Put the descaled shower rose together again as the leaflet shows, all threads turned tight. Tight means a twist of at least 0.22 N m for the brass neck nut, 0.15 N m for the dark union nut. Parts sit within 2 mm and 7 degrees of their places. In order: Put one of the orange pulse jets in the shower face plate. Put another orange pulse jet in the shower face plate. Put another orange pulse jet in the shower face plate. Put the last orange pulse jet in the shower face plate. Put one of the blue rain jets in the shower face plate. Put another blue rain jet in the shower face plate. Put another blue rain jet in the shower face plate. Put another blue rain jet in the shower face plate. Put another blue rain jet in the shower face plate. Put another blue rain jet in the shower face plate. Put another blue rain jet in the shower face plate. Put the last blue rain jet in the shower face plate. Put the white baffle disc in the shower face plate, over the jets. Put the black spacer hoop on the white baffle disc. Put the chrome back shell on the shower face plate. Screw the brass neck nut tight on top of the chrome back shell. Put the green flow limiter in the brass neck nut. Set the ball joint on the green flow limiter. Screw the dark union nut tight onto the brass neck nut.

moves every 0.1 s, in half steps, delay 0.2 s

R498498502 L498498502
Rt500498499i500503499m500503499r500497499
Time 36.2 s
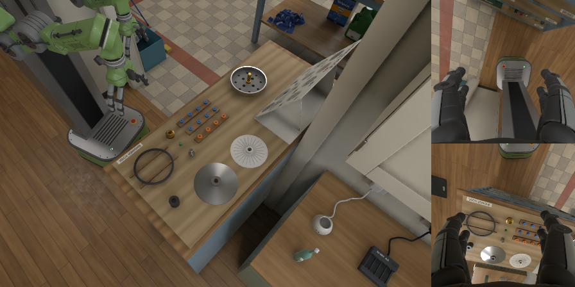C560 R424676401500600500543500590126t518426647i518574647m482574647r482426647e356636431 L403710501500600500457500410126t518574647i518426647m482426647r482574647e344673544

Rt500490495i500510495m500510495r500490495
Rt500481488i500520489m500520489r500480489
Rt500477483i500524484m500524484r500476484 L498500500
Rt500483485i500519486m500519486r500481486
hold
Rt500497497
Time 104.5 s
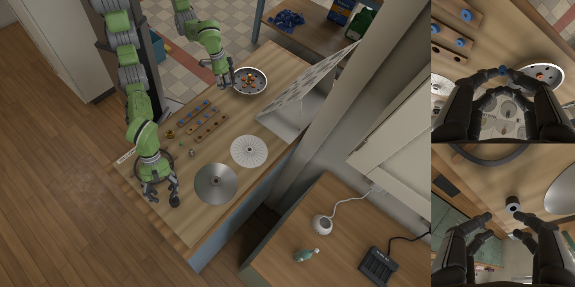C560 R455712326514591460595500532036t518474646i518526647m482526647r482474647e424677421 L514711452534594494516501599011t518512646i518485646m482496646r482507646e465688518

L535492552502484498500
L518496527t500492497i500511496m500509496r500490496
L505498511t500495498i500507497m500505497r500494497
Lt500496499i500506498m500504498r500496498
hold
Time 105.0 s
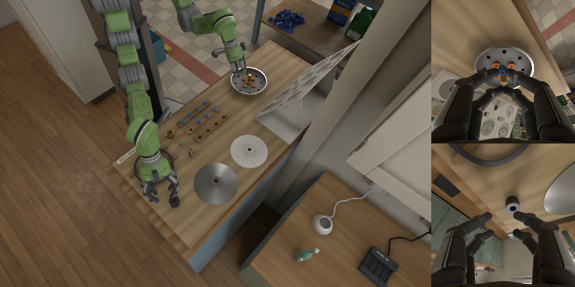C560 R455712326514591460595500532036t518474646i518526647m482526647r482474647e423677421 L526709468534594502495500600011t518512646i518485646m482496646r482507646e468688524

L500502502
L499522504
L499544506
L499558506
L499562504
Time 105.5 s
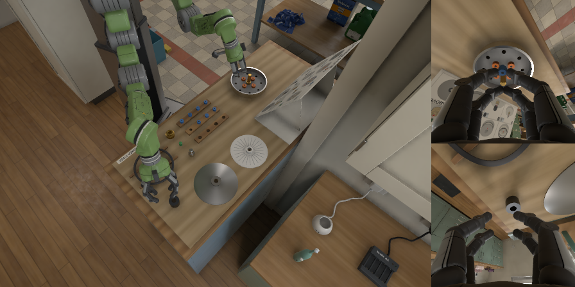C560 R455712326514591460595500532036t518474646i518526647m482526647r482474647e423677421 L526711468534594502495500600012t518512647i518485646m482495646r482507646e468689524

L500552502
L499538504
L497518504
hold
L498500502
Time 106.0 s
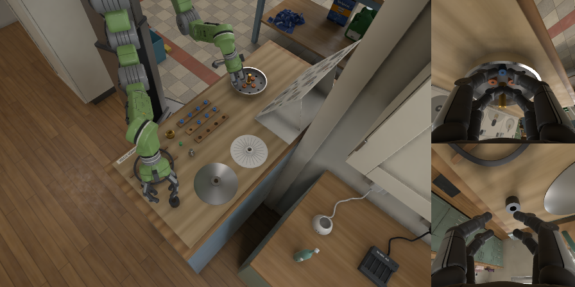C560 R455712326514591460595500532036t518474646i518526647m482526647r482474647e423677421 L526725468534594502495499600012t518512647i518485646m482495646r482507646e466695528

hold
Lt500496499i500505499m500504499r500497499
Lt500499500i500502500m500501500r500499500
L499500504t500501500i500499500m500499500r500501500
Lt500502500r500501500
Li500498499m500498499r500502499
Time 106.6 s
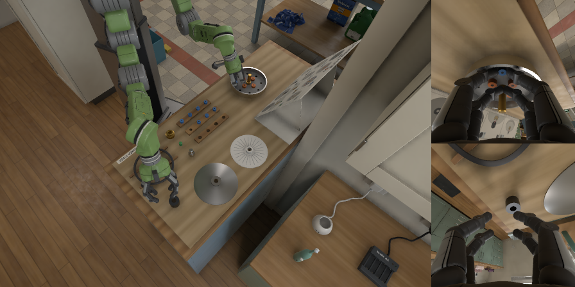C560 R455712326514591460595500532036t518474646i518526647m482526647r482474647e424677421 L526726468534594502495500600012t518512647i518484647m482494646r482508646e465695528

Lt500502500i500497500m500497500r500503500
Lt500505499i500494500m500492500r500508500
Lt500506499i500493500m500488500r500510500
L500496502i500492500m500490500r500508500
L498486502i500493500m500493501r500505501
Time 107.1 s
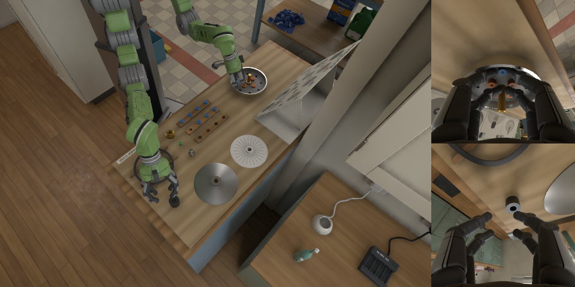C560 R455712326514591460595500532036t518474646i518526647m482526647r482474647e424677421 L526726469534594502495500600019t518516647i518481647m482490646r482512646e465695528

L498474500i500494500
L493464495i500501500
L486462488500504500500i500504500
L466474471500512500500i500506500
L448488452500520500500i500505500
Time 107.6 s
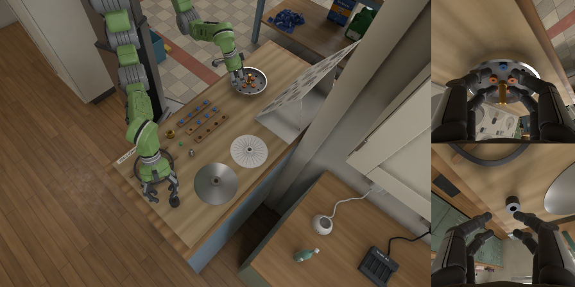C560 R455712326514591460595500532036t518474646i518526647m482526647r482474647e424677421 L525721468534594502495500600032t518521646i518473646m482480647r482520647e466693527

L430496435500530500500
L420500426500538500500
L415500419498544502500
L417500419498548502500
L416500421498550500500
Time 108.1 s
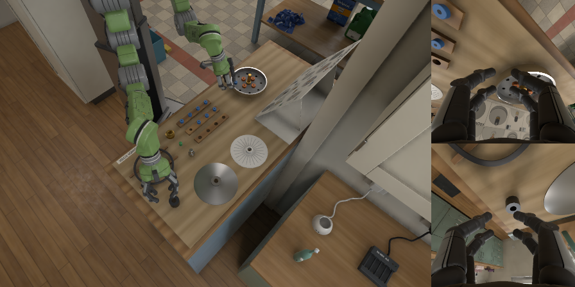C560 R455712326514591460595500532036t518474646i518526647m482526647r482474647e424677421 L513718456534594496513499599025t518521646i518479646m482480647r482520647e462692522

L414502421500552500500
L414500421500552502500
L415500419498550502500
L414500421498546502500
L414500423498544502500
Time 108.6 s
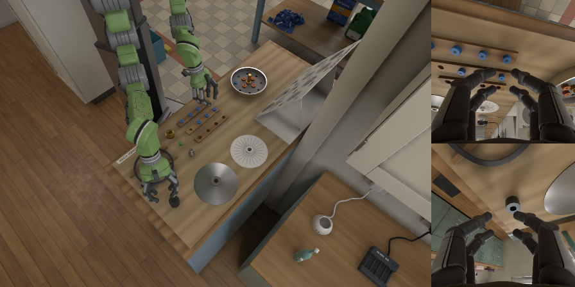C560 R455712326514591460595500532036t518474646i518526647m482526647r482474647e424677421 L489719431528594482558499581025t518521646i518480646m482480647r482520647e457690513

L423500430498536502500
L436504442498528502500
L457514461498518502500
L477520480498510500500
L491516495
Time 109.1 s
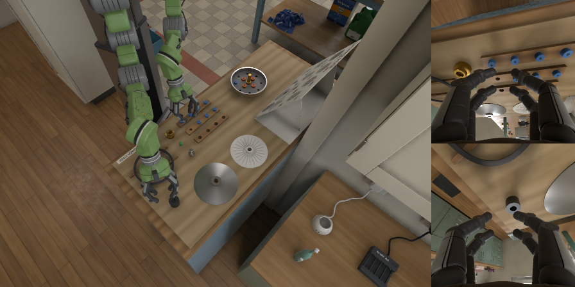C560 R455712325514591460595500532036t518474646i518526647m482526647r482474647e424677421 L468720412520594473583499556025t518521646i518480646m482480647r482520647e452685502

hold
L500498502
hold
hold
hold
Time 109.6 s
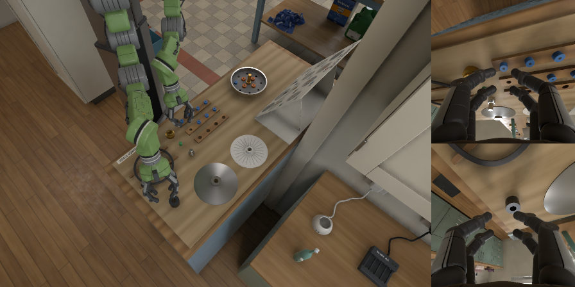C560 R455712326514591460595500532036t518474646i518526647m482526647r482474647e424677421 L464723409518594472585499553025t518521646i518480646m482480647r482520647e451685501

L502512502t500495500i500504500m500506500r500495500
L502524502
L502520502t500495500i500505500m500506500r500494500
Lt500495500i500505500m500506500r500494500
Lt500495500m500506500r500494500
Lt500498500i500505500m500506500r500494500
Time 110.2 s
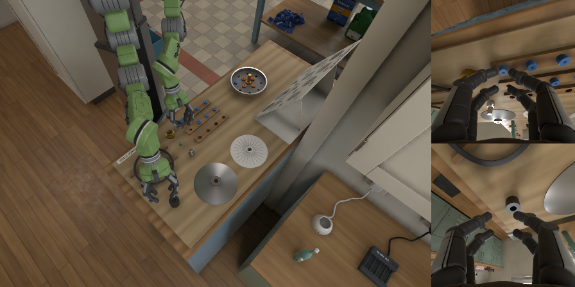C560 R455712326514591460595500532036t518474646i518526647m482526647r482474647e424677421 L465726408518594471585499553016t518516646i518483646m482485647r482516647e451686502

Lt500501500i500499500m500506500r500494500
Lm500506500r500494500
L501502504500500500500t500496498i500504498m500504498r500497498
L499502504t500492498i500510497m500507496r500493496
Lt500489496i500515495m500512493r500488493
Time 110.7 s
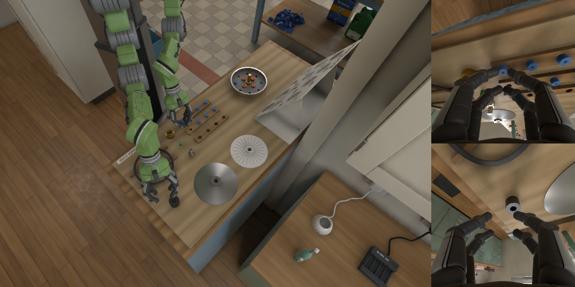C560 R455712326514591460595500532036t518474646i518526647m482526647r482474647e424677421 L465726408518594471585500553014t518514647i518484647m482493647r482507647e451685502

L500498502
L500482502
L501464504t500492497i500512496m500509496r500491496
L509458509t500495498i500508498m500505498r500495498
L524464518500504500500t500496498i500506498m500504498r500496498
